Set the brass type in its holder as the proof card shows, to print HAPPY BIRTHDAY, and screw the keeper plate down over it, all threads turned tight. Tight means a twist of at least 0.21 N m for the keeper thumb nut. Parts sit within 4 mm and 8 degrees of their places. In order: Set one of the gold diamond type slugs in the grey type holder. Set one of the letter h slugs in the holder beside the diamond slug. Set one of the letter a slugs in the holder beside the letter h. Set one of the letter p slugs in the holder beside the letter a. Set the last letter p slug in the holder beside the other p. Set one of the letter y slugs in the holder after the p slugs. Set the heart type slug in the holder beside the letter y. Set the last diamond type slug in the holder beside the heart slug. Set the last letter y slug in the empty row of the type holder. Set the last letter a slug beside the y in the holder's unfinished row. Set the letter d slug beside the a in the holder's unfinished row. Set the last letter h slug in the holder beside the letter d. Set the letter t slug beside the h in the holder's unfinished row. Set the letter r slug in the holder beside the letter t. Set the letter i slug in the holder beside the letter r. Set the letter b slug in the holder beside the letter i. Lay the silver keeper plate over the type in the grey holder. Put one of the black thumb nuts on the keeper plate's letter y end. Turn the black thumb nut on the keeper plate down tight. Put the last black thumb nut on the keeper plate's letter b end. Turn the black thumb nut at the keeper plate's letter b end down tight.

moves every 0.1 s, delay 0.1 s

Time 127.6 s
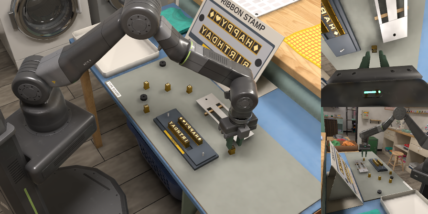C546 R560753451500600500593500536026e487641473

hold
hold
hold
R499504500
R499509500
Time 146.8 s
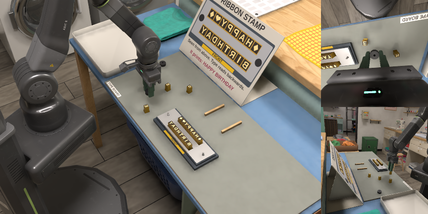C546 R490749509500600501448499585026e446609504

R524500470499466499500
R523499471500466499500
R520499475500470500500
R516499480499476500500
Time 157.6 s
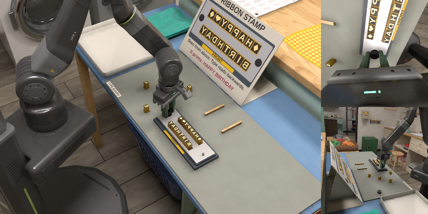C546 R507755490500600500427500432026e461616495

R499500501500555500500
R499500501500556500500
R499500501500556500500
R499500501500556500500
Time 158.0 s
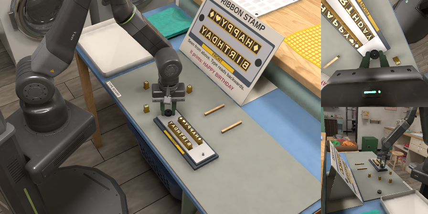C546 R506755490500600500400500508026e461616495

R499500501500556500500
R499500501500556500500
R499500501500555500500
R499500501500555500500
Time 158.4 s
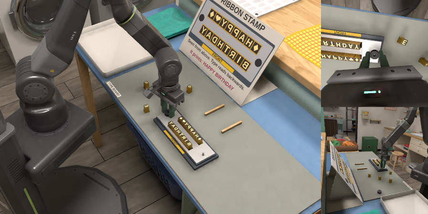C546 R506755490500600500438500578026e461616496

R499500501500556500500
R499500501500556500500
R500500501500556500500
R500500501500555500500
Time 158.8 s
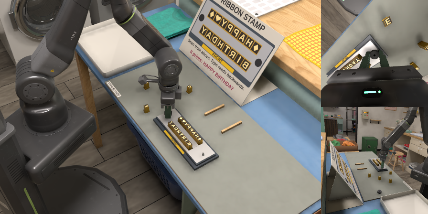C546 R506756490500600500515500599026e461616496

R499500501500555500500
R499500501500556499500
R499500501500556500500
R499500501500556500500
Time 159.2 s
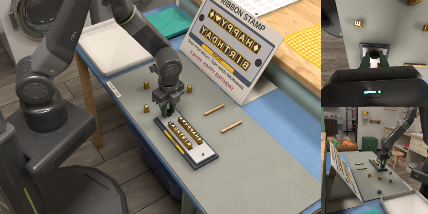C546 R506756490500600500583500556026e461616496

R499500501500556500500
R499500501500555500500
R499500501500555500500
R499500501500555500500
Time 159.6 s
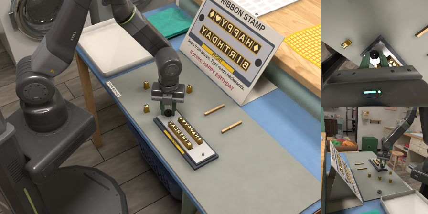C546 R507756490500600500597500477026e461616496

R499500501500555500500
R499500501500552500500
R499500501500533500500
R499500501500512500500
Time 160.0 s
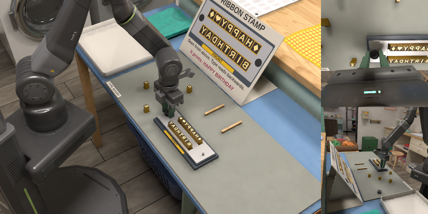C546 R507756490500600500552500414026e461616496

hold
hold
R499500501500500500510
R499500501500500500509
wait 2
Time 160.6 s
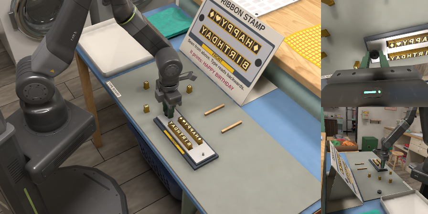C546 R507756490499600500542500409026e461616496

hold
R499499500
R499499500500497500500
R499499500500478499500
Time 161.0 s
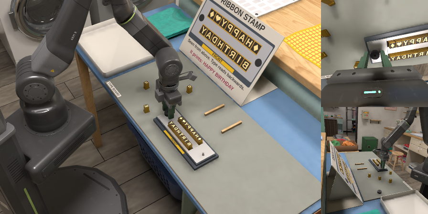C546 R506756490499600500542500409035e461616496

R499499500500456499500
R499499500500447500500
R499500500500446500500
R499500500500445500500
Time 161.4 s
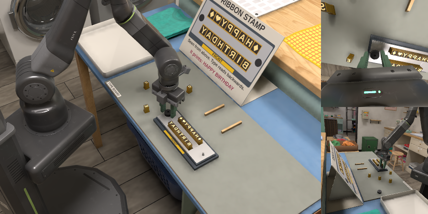C546 R507756490500600500582500443035e461616496

R499499500500445500500
R499499500500445500500
R499499500500445500500
R499500500500445500500
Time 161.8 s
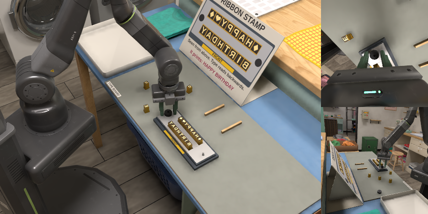C546 R507756490500600500598500522035e461616496

R499500500500445500500
R499499500500445500500
R499499500500445500500
R499499500500446500500
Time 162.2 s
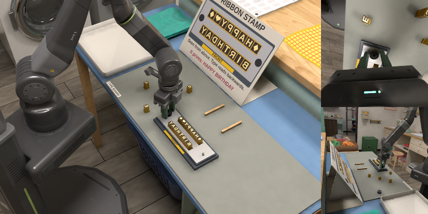C546 R507756490500600500550500587035e461616496

R499499500500446500500
R499499500500445500500
R499499500500445500500
R499500500500445500500
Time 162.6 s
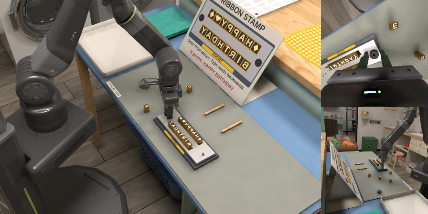C546 R507756490500600501471499596035e461616495

R499500500500445499500
R499499500500445499500
R499499500499445500500
R499499500499445500500
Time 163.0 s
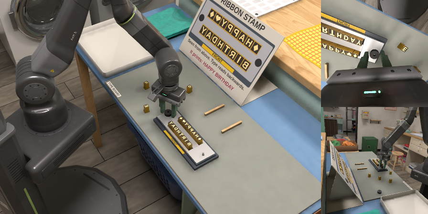C546 R507756490500600501410500543035e461616495

R499500500500445500500
R499499500500445500500
R499499500500446500500
R498499500500446500500
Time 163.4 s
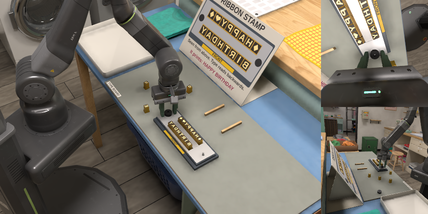C546 R507756490500600500407500463035e461616496

R498500500500445500500
R499500500500445500500
R499499500500449500500
R499499500500468500500
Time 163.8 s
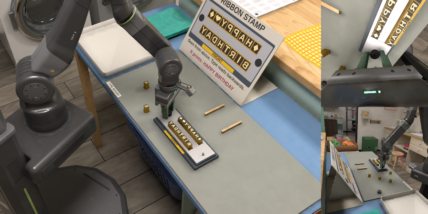C546 R506756490500600500463500407035e461616496

R499499500500488500500
hold
R499499500500501500465
hold
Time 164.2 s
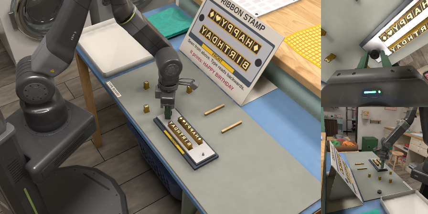C546 R507756490500600500492500400035e461616496

hold
hold
hold
hold
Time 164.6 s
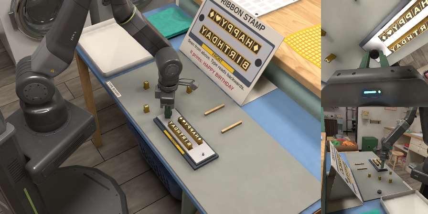C546 R506756490499600500491499400027e461616496

R500500501501503500500
R500500501501522499500
R500500501500543499500
R500500501500554500500
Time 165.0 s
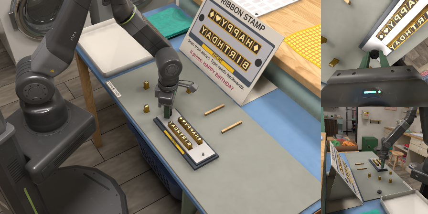C546 R506756490500600500469500405027e461616496

R500500501500556500500
R499500501500556499500
R499500501500555499500
R499500501500555500500
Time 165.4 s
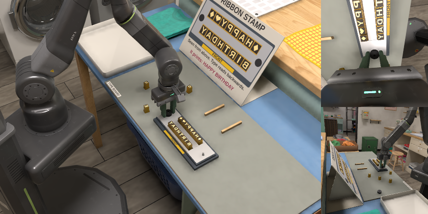C546 R506756490500600500409500458027e461616496

R499500501500556500500
R499500501500556500500
R499500501500555500500
R499500501500555499500
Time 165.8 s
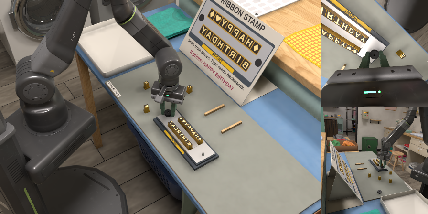C546 R507756490500600500407500538027e461616496

R499500501500556499500
R499500501500556500500
R499500501500555500500
R499500501500555500500
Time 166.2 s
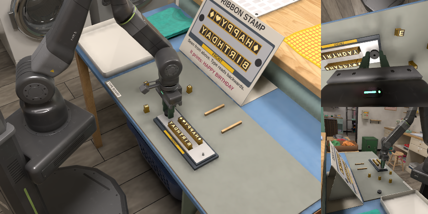C546 R507756490500600500465500594027e461616496

R499500501500556500500
R499500501500556500500
R499500501500555500500
R499500501500555500500
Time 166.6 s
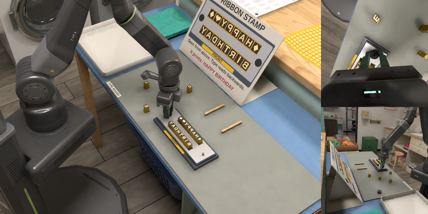C546 R507756490500600500545500589027e461616496

R499500501500556500500
R499500501500556500500
R499500501500555500500
R499500501500555500500
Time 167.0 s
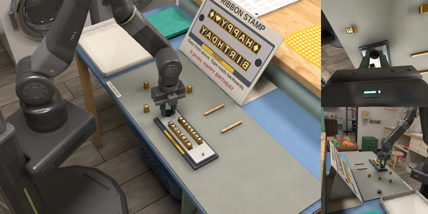C546 R507756490500600500596500528027e461616495

R499500501500555500500
R499500501500556500500
R499500501500556500500
R499500501500555500500
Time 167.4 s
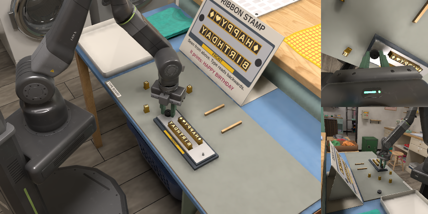C546 R506756490500600500586500449027e461616496

R499500501500551500500
R499500501500533500500
hold
hold
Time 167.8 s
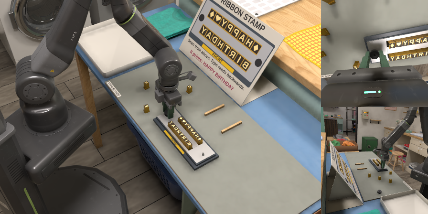C546 R506756490500600500543500410027e461616496

hold
R500500501500501500510
R500500501500501500508
R500500501500500500500
hold
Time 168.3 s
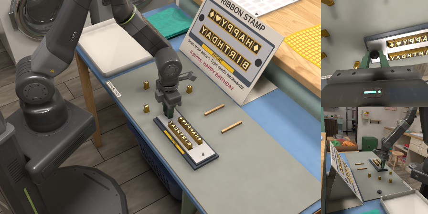C546 R506756490500600500542500409027e461616496

R499500501
hold
R498499500500488500500
R499499500500466500500
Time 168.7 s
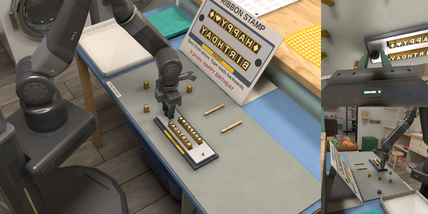C546 R507756490500600500544500410035e461617496

R499499500500450500500
R499499500500446500500
R499499500500445500500
R499500500500445500500
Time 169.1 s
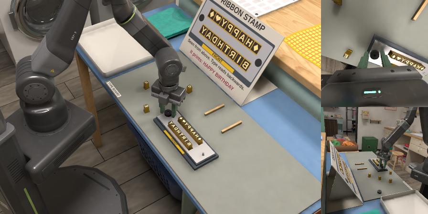C546 R507756490500600500592500461035e461616496

R499500500500445500500
R499499500500445500500
R499499500500445500500
R499499500500445500500
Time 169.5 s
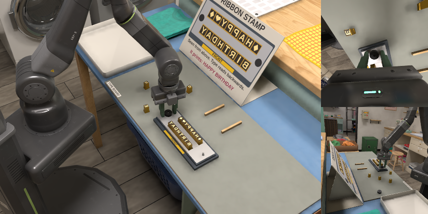C546 R507756490500600500591500542035e461616496

R499500500500445500500
R499499500500446500500
R499499500500446500500
R499499500500445500500
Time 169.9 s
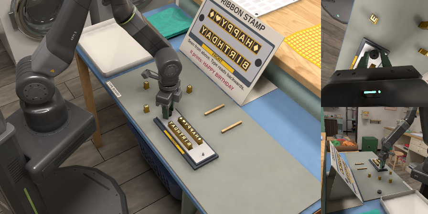C546 R507756490500600500532500595035e461616496

R499500500500445500500
R499500500500445500500
R499499500500445500500
R499499500500445500500
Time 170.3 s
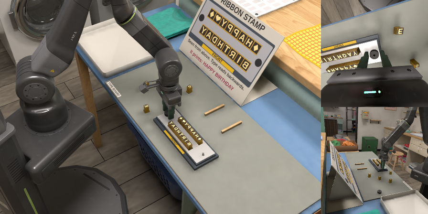C546 R507756490500600500452500588035e461617496

R499499500500445500500
R499499500500445500500
R499499500500446500500
R499500500500446499500
